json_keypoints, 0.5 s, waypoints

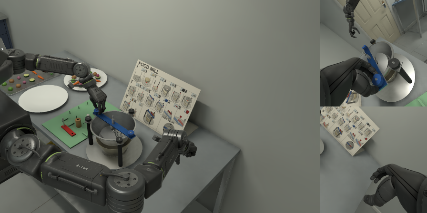R 534 -419 212, 0 0 -100, 100 9 0, 40, tips 13 13 104, 20 65 105, 5 66 105, -8 34 55, -18 33 50. L 524 72 178, 1 -2 -100, -4 100 -2, 18, tips 5 -24 104, 21 -58 106, 5 -52 105, -9 -36 47, -18 -35 43. Base. Camera -152 -850 1063, 62 50 -60, 66 -75 5
{"right": {"points": [533.8, -419.4, 331.9, 503.8, -421.6, 211.9, 563.5, -416.2, 211.9], "thumb": [12.8, 13.0, 104.2], "index": [20.2, 65.3, 105.2], "middle": [5.0, 66.0, 105.4], "ring": [-8.3, 34.0, 55.5], "little": [-18.3, 33.2, 49.7]}, "left": {"points": [523.0, 74.6, 297.9, 523.2, 91.1, 177.6, 524.8, 53.3, 178.3], "thumb": [4.7, -24.2, 103.7], "index": [20.6, -57.6, 106.0], "middle": [5.0, -51.6, 104.9], "ring": [-8.7, -36.3, 47.1], "little": [-18.2, -34.8, 42.8]}, "base": [0.0, 0.0, 0.000]}

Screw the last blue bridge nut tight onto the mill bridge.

{"right": {"points": [533.6, -419.3, 332.0, 503.5, -421.5, 212.0, 563.6, -416.1, 212.0], "thumb": [12.9, 12.8, 104.2], "middle": [4.9, 66.0, 105.4], "ring": [-8.3, 34.0, 55.6], "little": [-18.2, 33.2, 49.8]}, "left": {"points": [522.2, 74.6, 297.2, 521.6, 102.1, 176.8, 524.0, 43.3, 177.7], "thumb": [10.5, -13.6, 104.4], "index": [20.0, -64.6, 105.5], "middle": [5.0, -65.1, 104.8], "ring": [-8.6, -34.3, 51.9], "little": [-17.4, -33.2, 47.4]}}
